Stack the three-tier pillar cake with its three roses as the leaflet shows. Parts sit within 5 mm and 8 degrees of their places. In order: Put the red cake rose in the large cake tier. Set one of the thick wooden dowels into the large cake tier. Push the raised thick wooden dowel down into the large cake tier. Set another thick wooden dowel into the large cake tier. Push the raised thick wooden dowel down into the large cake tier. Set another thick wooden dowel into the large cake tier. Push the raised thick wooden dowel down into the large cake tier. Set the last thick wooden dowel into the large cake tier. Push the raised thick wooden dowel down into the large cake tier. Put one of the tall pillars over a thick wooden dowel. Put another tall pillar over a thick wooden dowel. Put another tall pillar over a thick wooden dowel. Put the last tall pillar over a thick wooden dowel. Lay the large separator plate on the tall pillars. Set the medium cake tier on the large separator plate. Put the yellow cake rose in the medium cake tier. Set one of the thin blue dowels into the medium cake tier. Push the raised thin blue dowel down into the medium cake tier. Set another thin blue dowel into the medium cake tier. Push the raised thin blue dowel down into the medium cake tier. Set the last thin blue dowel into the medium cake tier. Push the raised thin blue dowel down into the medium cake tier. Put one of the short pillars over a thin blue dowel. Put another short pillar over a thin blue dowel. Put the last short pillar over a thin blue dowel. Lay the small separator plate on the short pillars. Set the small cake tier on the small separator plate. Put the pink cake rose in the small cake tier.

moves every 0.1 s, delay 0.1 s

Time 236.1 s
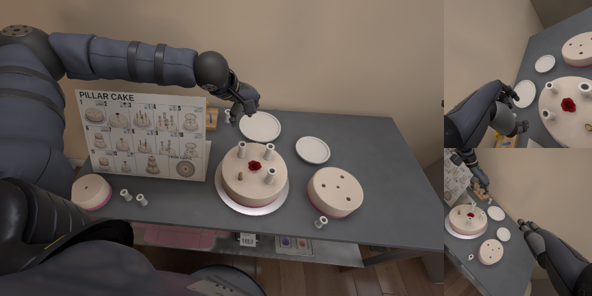C553 R602564293499600501484499599030t555604574i527643597m504654602r482645598l460623585e634539197 L516607357495600508421501439030t515484624i516422626m506456574r490460566l478461559e418548335 E525553

R501500499 B500500455
R502500498 L502499499 B500500448
R502500498 L502499499 B500500452
B500500466
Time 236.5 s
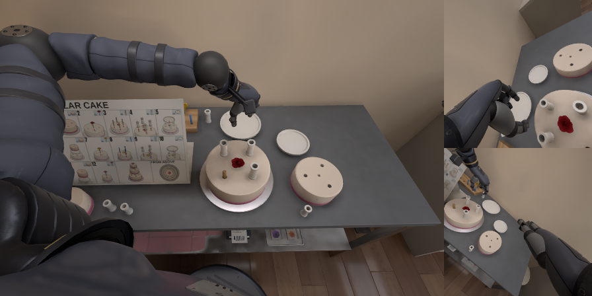C553 R602564292499600501484499599030t555604574i527643597m504654602r482645598l460623585e634539199 L516607357495600508421501439030t515484624i516422626m506456574r490460566l478461559e416548334 E525553

hold
R497499502 L497500501
hold
hold
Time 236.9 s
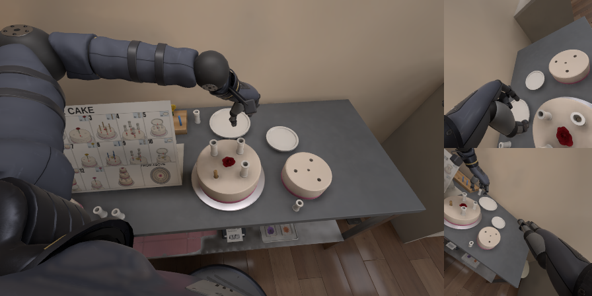C553 R602564293499600501484499599030t555604574i527643597m504654602r482645598l460623585e634539196 L516606357495600508421501439030t515484624i516422626m506456574r490460566l478461559e419548336 E525553

hold
hold
hold
hold
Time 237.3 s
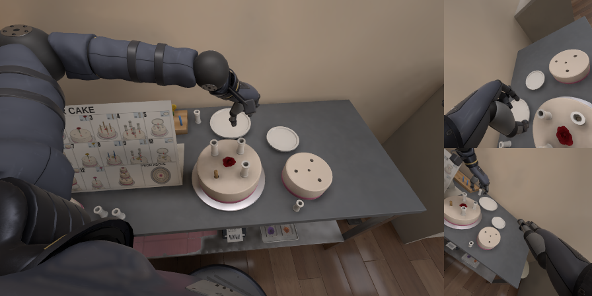C553 R602564293499600501484499599030t555604574i527643597m504654602r482645598l460623585e633539197 L516606357495600508421501439030t515484624i516422626m506456574r490460566l478461559e418548336 E525553

L494504508500496500500
L488509516501491501500
L484512522501486501500
L482513524501483501500
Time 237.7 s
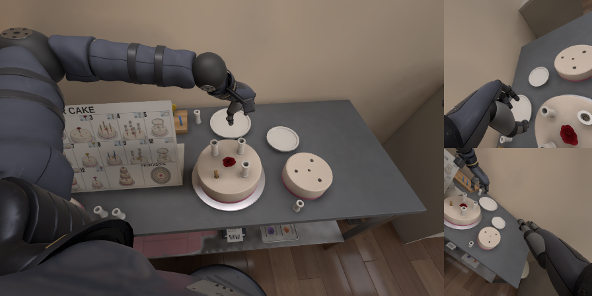C553 R602564293499600501484499599030t555604574i527643597m504654602r482645598l460623585e633539197 L513609361493599509426501432030t515484624i516422626m506456574r490460566l478461559e418549335 E525553

L481514524501482501500
L482513523501482502500
L484512522501482502500
L485511521501483502500e506502503
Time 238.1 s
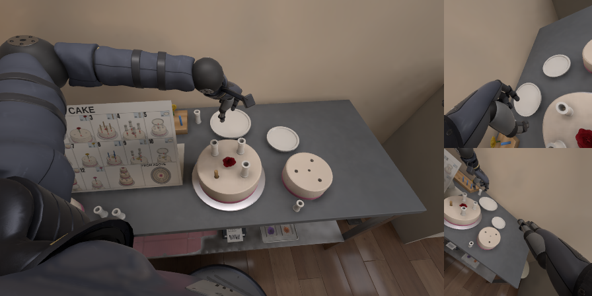C553 R602564293499600501484499599030t555604574i527643597m504654602r482645598l460623585e634539197 L505615371489599507447500415030t515484624i516422626m506456574r490460566l478461559e417552335 E525553

L485512521501483502500e507501503
L486511520501482502500
L486512519501482502500
L486511519501482502500
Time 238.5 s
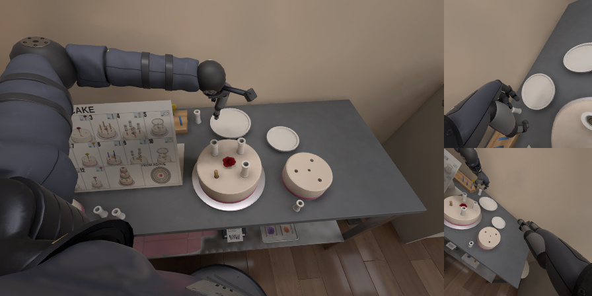C553 R602563293499600501484499599030t555604574i527643597m504654602r482645598l460623585e634539197 L498619380485599505471500404030t515484624i516422626m506456574r490460566l478461559e420553336 E525553

L486511519501483502500
L486511519500483502500
L486512519500482502500
L486512520500482502500
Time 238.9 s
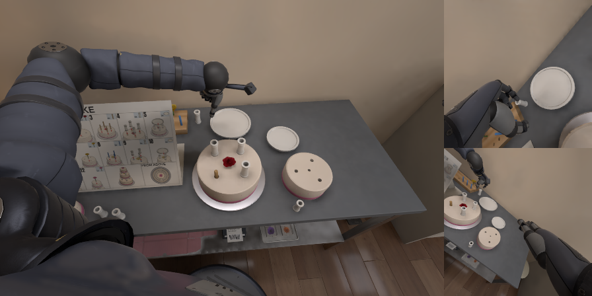C553 R602563293499600501484499599030t555604574i527643597m504654602r482645598l460623585e634539197 L492624388482598501496500400030t515484624i516422626m506456574r490460566l478461559e424556338 E525553

L486512520500482502500
L486512520500482502500e516505504
L486513520500483502500e517503504
L485514520500483502500
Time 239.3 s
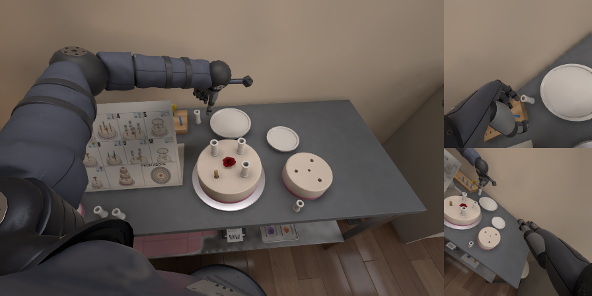C553 R602564293499600501484499599030t555604574i527643597m504654602r482645598l460623585e634539197 L486630397480598495523500403030t515484624i516422626m506456574r490460566l478461559e431559340 E525553

L485515521499482502500
L484515522499482502500
L483517523500483502500
L484520522500483502500
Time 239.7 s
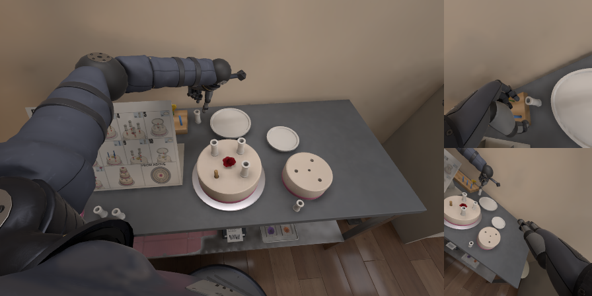C553 R602563293499600501484499599030t555604574i527643597m504654602r482645598l460623585e633539197 L479636406479597488548500412030t515484624i516422626m506456574r490460566l478461559e440563341 E525553

L487520518499486501500
L490518514500489501500
L494511507
L498504502500498500500
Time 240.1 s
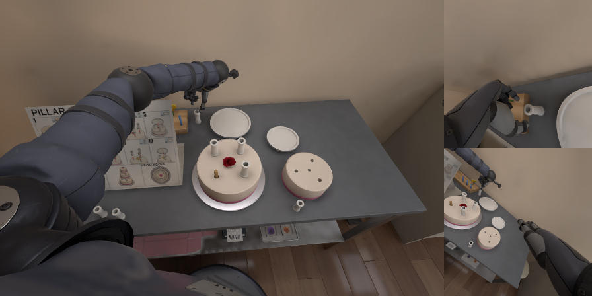C553 R602563293499600501484499599030t555604574i527643597m504654602r482645598l460623585e633539197 L474644413480597483564500423030t515484624i516422626m506456574r490460566l478461559e452569341 E525553

hold
hold
hold
hold
hold
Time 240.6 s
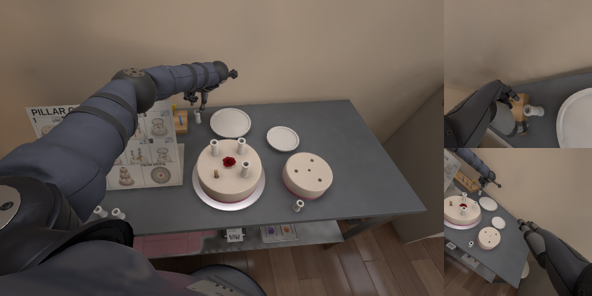C553 R602563293499600501484499599030t555604574i527643597m504654602r482645598l460623585e633539197 L474645413480597483564500423030t515484624i516422626m506456574r490460566l478461559e453570341 E525553

L500510500501500501500t500495500i499506500
L500520500
L500526499t500495500i500506500
L500523500t500496500i500507500
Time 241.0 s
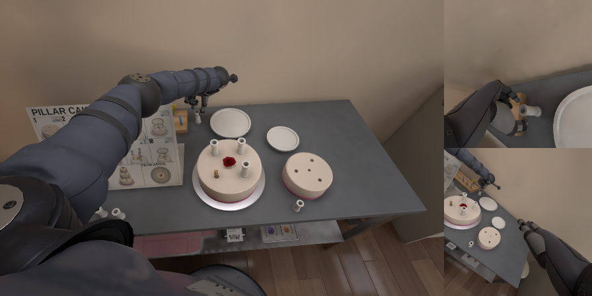C553 R602563293499600501484499599030t555604574i527643597m504654602r482645598l460623585e634539197 L474650413479597484564501423024t515480624i515427626m507456574r490460566l478461559e455573340 E525553

L500514500t500496500i500507500
Lt500496500i500507500
Lt500495500i501507500
Lt500495500i501507500
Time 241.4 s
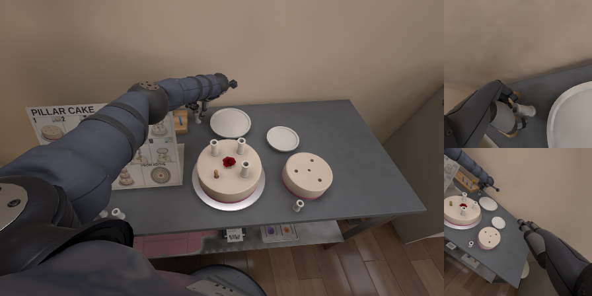C553 R602563293499600501484499599030t555604574i527643597m504654602r482645598l460623585e633539197 L474655413480597484564501423015t515476625i515435626m507456574r490460566l478461559e459577339 E525553

L500500500t500495500i501507500
Lt500497499i500505498
Lt501492498i501508497m500500498r500500498l501500499
Lt501487496i502512495m500500497r500500497l501500497
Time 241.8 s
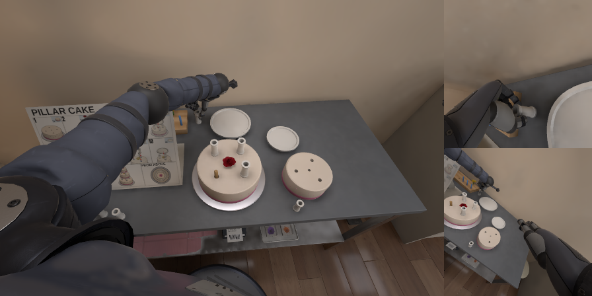C553 R602563293499600501484499599030t555604574i527643597m504654602r482645598l460623585e633539197 L474655413480597484564501423013t515475625i515439626m507456574r490460566l478461559e459577339 E525553

hold
Lt501487497i502512496m500500497r500500497
Lm500500497r500500497l500500498
Lm500500497l500500498
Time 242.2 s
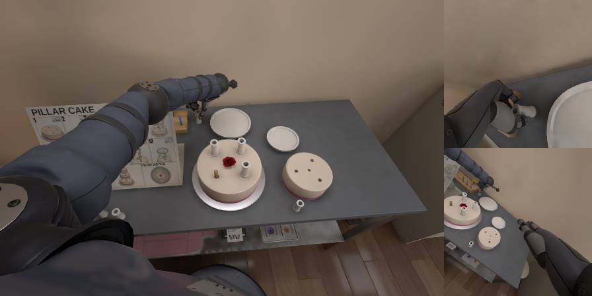C553 R602563293499600501484499599030t555604574i527643597m504654602r482645598l460623585e633539197 L474655413480597484564501423011t515474624i516439625m507456571r490460562l479461556e459577339 E525553

Lm500500497r500500497l500499498
hold
L500498500m500500497r500499497l500499498
L500486500500502500500
L500473499500505500500m500500497r500499498l500499498e477478507
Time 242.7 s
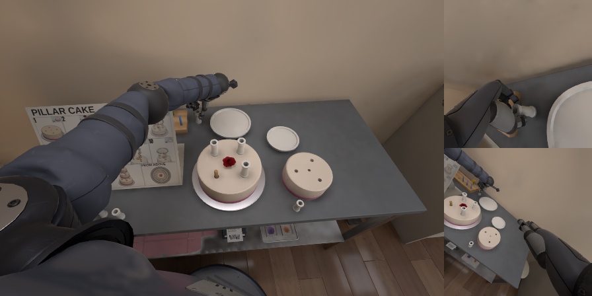C553 R602563293499600501484499599030t555604574i527643597m504654602r482645598l460623585e633539197 L474654413479597484564501423012t515474624i516439625m507456567r490459558l479459553e459577339 E525553

L500460498500509500500
L500452497500513500500m500499497r499499499l500499498
L500449496500516499500
L501450495499518500500
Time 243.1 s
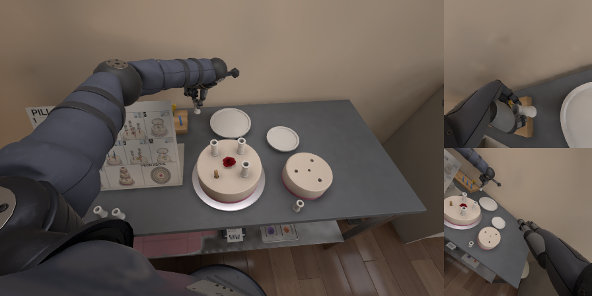C553 R602563293499600501484499599030t555604574i527643597m504654602r482645598l460623585e634539197 L474637412477597488551501414012t515474624i516439625m507455564r490458557l478458551e446566341 E525553

L502453493499519500500r500499499e468472497
L503454492500519500500e470473495
L503456490500518500500e472478493
L503457488499518500500e474482492
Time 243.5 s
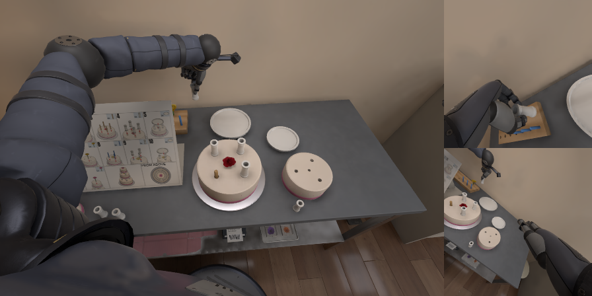C553 R602564293499600501484499599030t555604574i527643597m504654602r482645598l460623585e633539197 L475616410475597495526501403012t515474624i516439625m507455563r490458556l478458551e432554340 E525553

L503458486499518500500e475482491
L504459483500518500500e476482490
L506460479500518500500
L507461474499518500500
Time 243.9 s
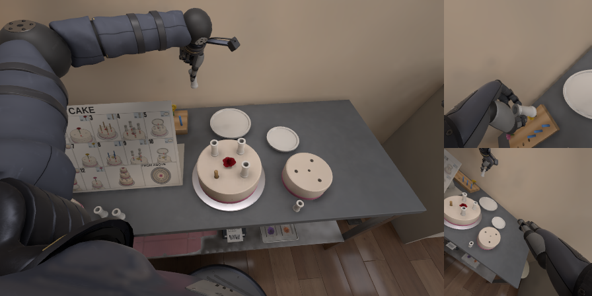C553 R602564293499600501484499599030t555604574i527643597m504654602r482645598l460623585e634539197 L477599403474597502499501400012t515474624i516439625m507455563r490457556l478458551e421546336 E525553

L509464467499518500500
L510471462499517500500
L509484464500513500500
L507495471500509500500
